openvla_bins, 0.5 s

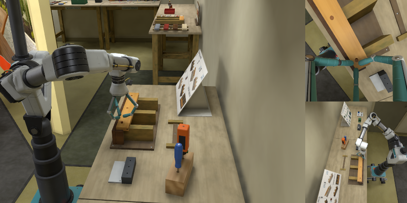R -149 92 1376, 1 89 45, 44 40 -81, 16, tips 0 -14 167, 13 7 168, -13 7 168. Base. Camera 815, -2 -89 -45

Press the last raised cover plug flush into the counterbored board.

129 140 135 128 128 128 25 128 128 128 128 128 128 128 128 128 128 128 128
